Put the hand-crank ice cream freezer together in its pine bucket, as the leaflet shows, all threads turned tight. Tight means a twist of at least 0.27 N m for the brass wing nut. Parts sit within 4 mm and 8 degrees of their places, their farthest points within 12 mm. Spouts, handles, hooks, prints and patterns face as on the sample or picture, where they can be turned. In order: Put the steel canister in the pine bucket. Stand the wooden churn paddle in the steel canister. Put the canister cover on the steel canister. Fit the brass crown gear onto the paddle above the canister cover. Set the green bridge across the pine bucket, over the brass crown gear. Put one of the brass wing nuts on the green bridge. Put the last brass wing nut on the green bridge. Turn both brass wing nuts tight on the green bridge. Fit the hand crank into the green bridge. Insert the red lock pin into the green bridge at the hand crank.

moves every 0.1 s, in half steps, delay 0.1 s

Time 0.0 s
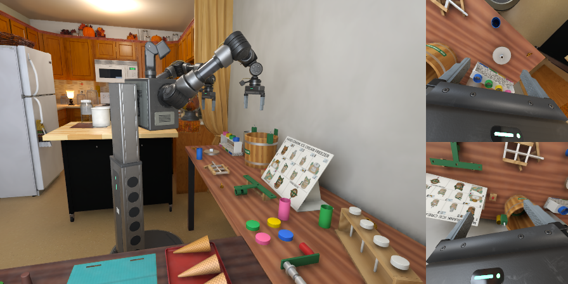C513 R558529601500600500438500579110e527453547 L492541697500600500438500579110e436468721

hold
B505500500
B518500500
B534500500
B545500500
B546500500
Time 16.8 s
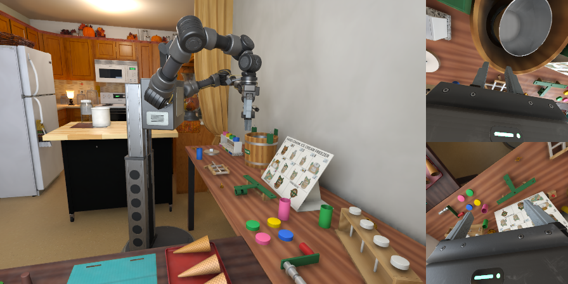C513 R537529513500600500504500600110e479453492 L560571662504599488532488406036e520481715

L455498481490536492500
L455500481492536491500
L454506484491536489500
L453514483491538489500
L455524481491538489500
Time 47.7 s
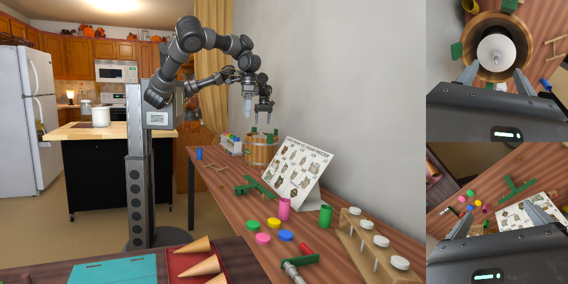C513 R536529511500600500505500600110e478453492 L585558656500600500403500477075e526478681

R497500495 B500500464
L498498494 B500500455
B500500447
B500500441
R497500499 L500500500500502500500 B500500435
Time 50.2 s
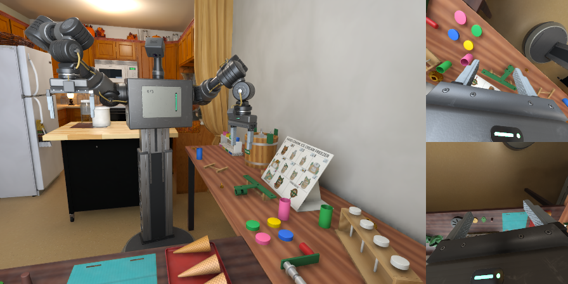C513 R378529463500600500591500542110e335453506 L529558486500600500435500576075e525478549

L504500502500498500500 B511500500
B522500501
R503502493 B532500500
B541500500
B549500500
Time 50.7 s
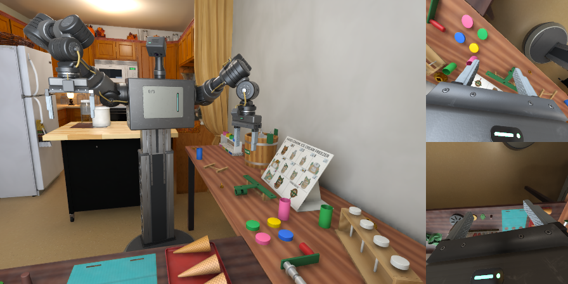C513 R383529454500600499591500542110e338453499 L534557477501600500435501576075e528478541

B555500501
B560500500
B564500500
B567500500
B568500500
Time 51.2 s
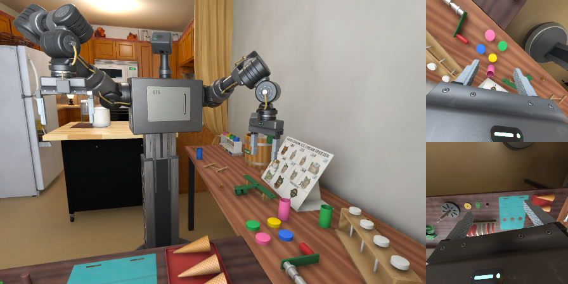C513 R398529422500600500591500542110e353453465 L548558446500600500435500576075e543478508

B567500500
B564500500
B558500500
B552500500
B545500500
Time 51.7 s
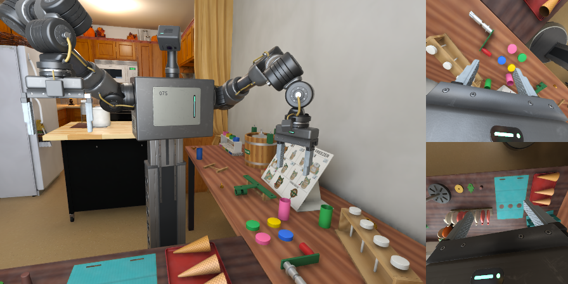C513 R412530392500600500591500542110e367453436 L562558415500600500435500576075e557478478

B537500500
B528500500
L498498504 B517500500
B507500500
hold
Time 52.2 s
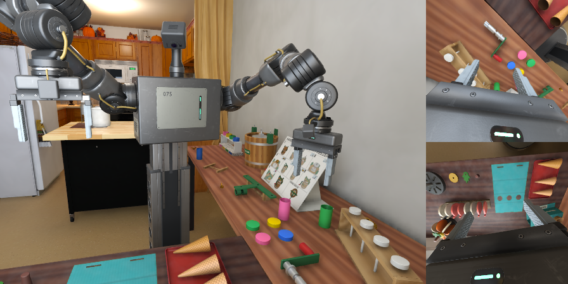C513 R417530380500600500591500542110e372453424 L568558403500600501435500576075e562478467

hold
L519508519500492500500 B500500500
L546524530500484500500
L569538544500476500500
L582542557500470500500
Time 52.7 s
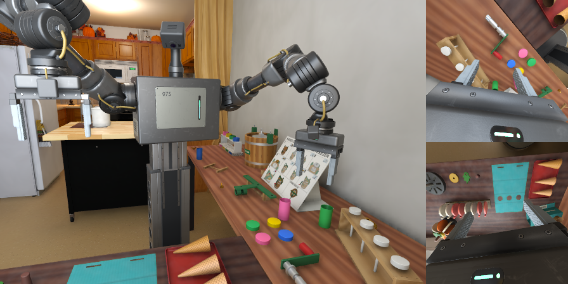C513 R416530380500600500591500542110e372453424 L573561408501600500429500571075e567479469

L582540564500468500500
L580540565498468501500
L582542564500468500500
L582542561500468500500
L584542560500468500500
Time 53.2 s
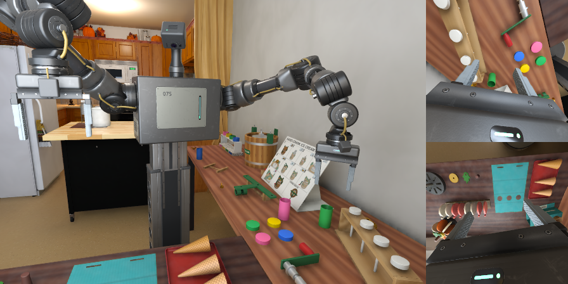C513 R416529381500600500591500542110e372453424 L595572425500600500412500547075e588485483

L585542562500468500500
L583544563500468500500
L583542563500468500500
L582542561500470500500
L582542561500470500500
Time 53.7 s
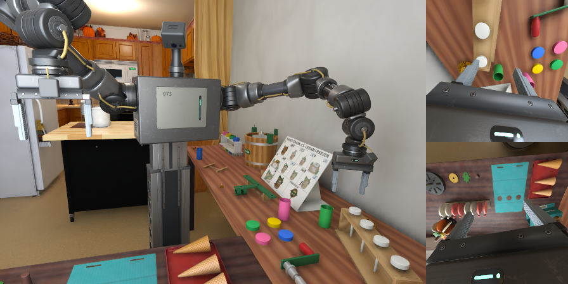C513 R417529381500600500591500542110e372453424 L617583441500600500402500519075e601493497

L582544561500468500500
L583546563499468498500
L581550560499470498500
L577554557500470500500
L572564553500472500500e510566512
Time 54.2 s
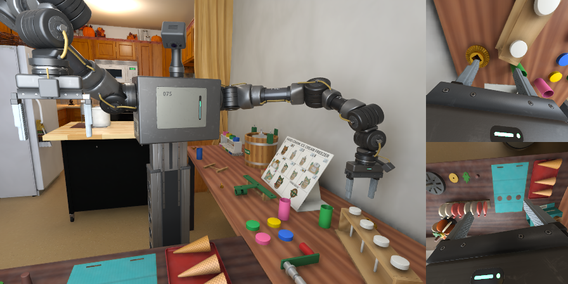C513 R417529381500600500591500542110e372453424 L638596458500600500400500491075e608502507

L565566546500476500500
L551558539500480500500
L535540525499486498500
L519522514
L507510507501498497500
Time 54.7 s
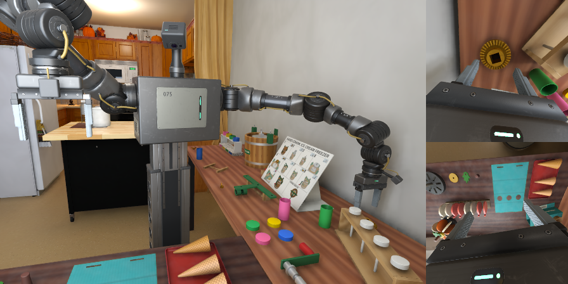C513 R417529381500600500591500542110e372453424 L652610468500600499404500473075e608518507

hold
L502500499500498500500
L502500499
hold
hold
